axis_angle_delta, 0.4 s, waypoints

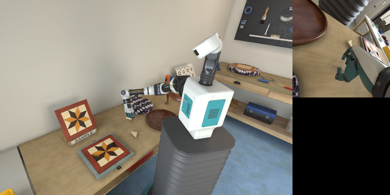R 268 -519 42, 0 0 -100, -19 98 0, 18, tips 17 23 107, 17 69 108, 7 43 68, -10 40 61, -21 40 55. Base. Camera 484 598 884, -26 -84 -48, -96 26 7

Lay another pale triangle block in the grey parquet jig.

position: 3.6 6.4 1.6; rotation: 0.02 -0.01 -1.00 15.4; gripper: 0.3; thumb: 0.0 0.6 -0.2; index: 0.1 -0.8 -0.3; middle: 0.0 0.0 -0.4; ring: 0.0 0.1 -0.4; little: 0.0 0.1 -0.3
base: 0.0 0.0 0.0
